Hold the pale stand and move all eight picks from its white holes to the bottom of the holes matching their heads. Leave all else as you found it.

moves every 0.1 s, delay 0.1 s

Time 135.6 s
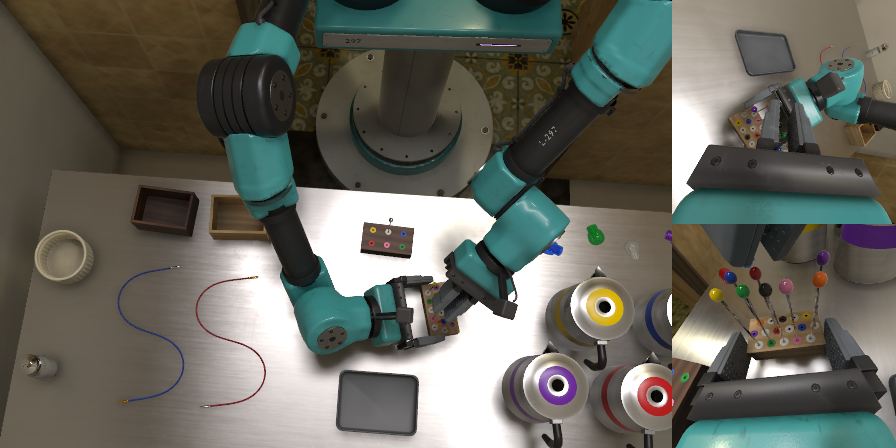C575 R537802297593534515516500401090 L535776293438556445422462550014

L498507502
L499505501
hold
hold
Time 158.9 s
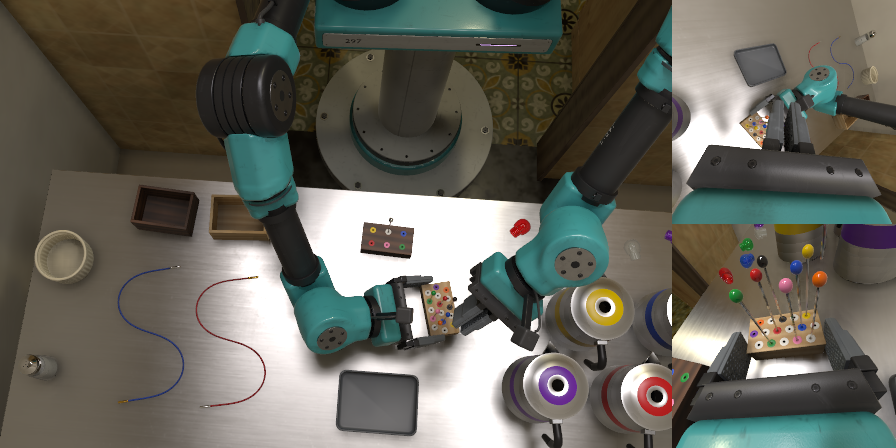C575 R537802297593534515516500401090 L539755286434564460428463559006

L494496532
L494500534
L495502530
L497507521
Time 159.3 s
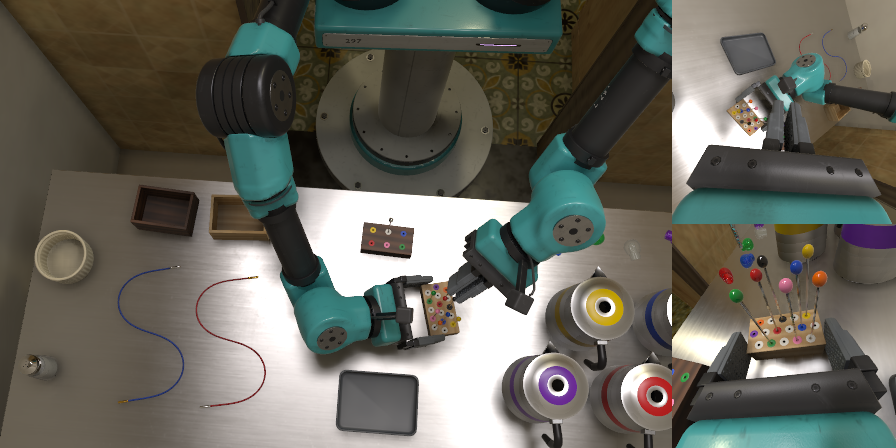C575 R537802297593534515516500401090 L537753298434563460429462559006

L498515511
L499525503
L500532500
L500534500
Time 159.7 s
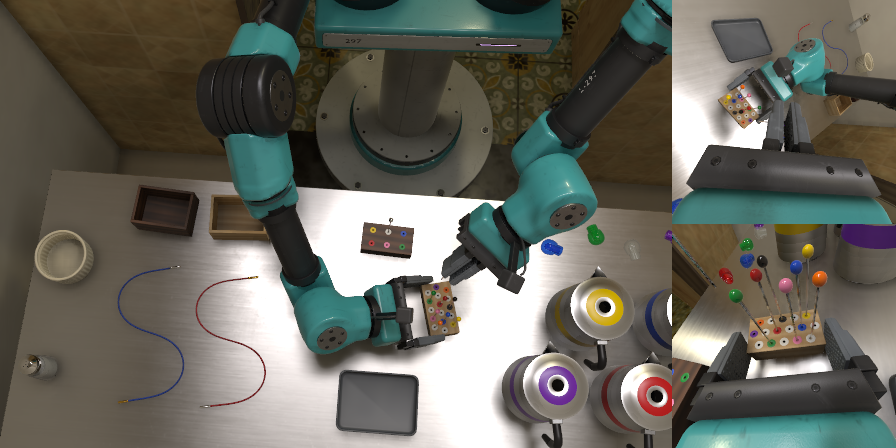C575 R537802297593534515516500401090 L536759304434563460429462559006

L500530500
L500523500
L500513500
L500506500
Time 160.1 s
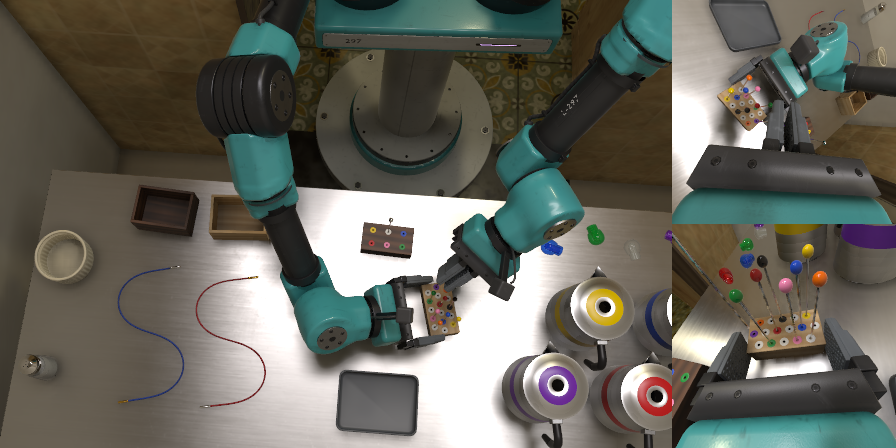C575 R537802297593534515516500401090 L536772304434563460429462559006

hold
hold
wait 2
L500501500
L501502500
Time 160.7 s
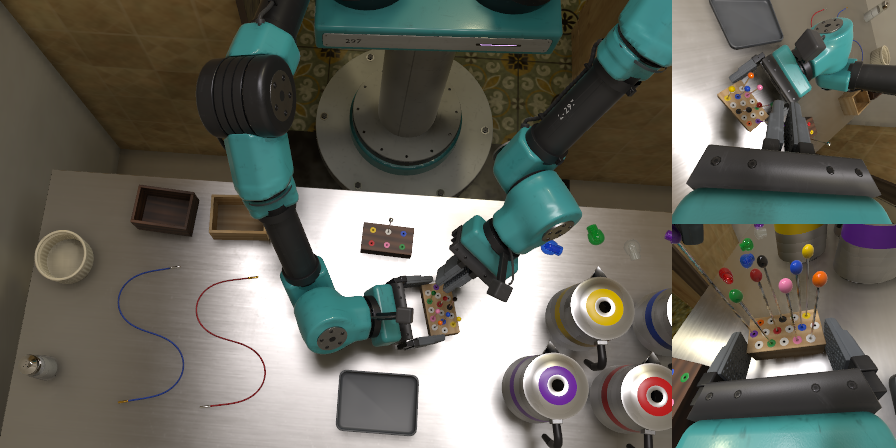C575 R537802297593534515516500401090 L536773304434563460429463559006

L501504500
L500506500
L499506500
L500505500
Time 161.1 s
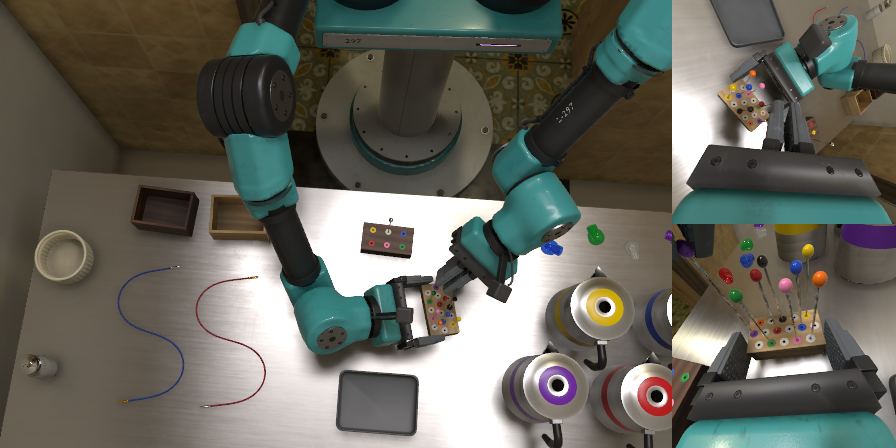C575 R537802297593534515516500401090 L536776304434564460429462559006

L500505500
L500505500
L500505500
L500506500
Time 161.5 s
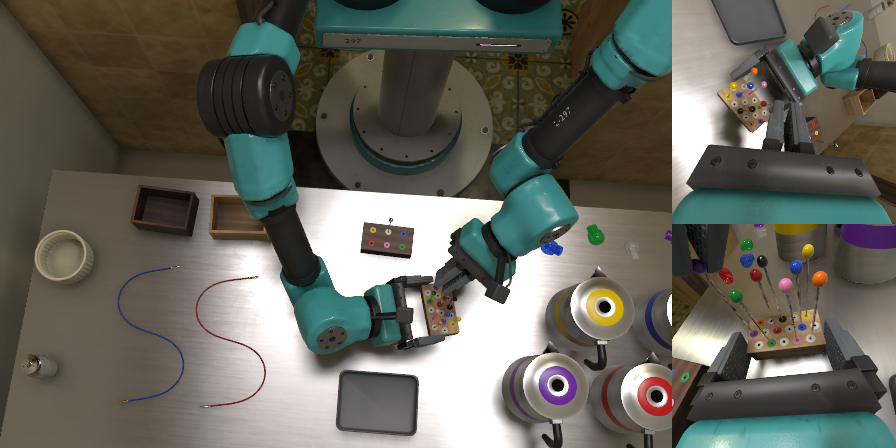C575 R537802297593534515516500401090 L536778304434563460429462559006

L500506500
L500505500
L500504500
hold
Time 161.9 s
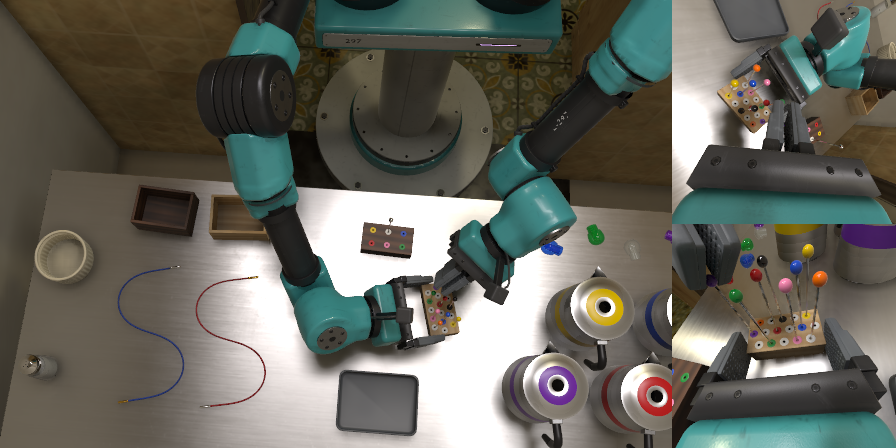C575 R537802297593534515516500401090 L536780304434563460429462559006

L500501500
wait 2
L500500500500500500508
L500499500
L502495499
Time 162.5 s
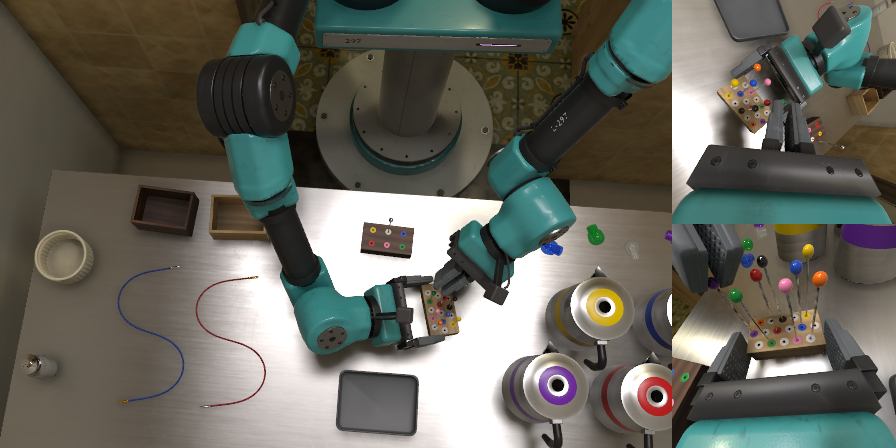C575 R537802297593534515516500401090 L536780304434563460429462559011

L503491497
L504488495
L503487491
L501491482
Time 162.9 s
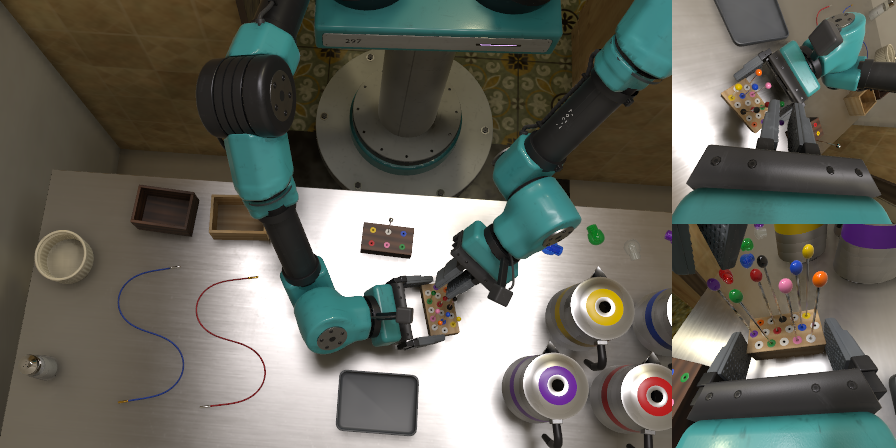C575 R537802297593534515516500401090 L537777303434564460428462559014

L499497473
L498500467
L498500467
L498501476
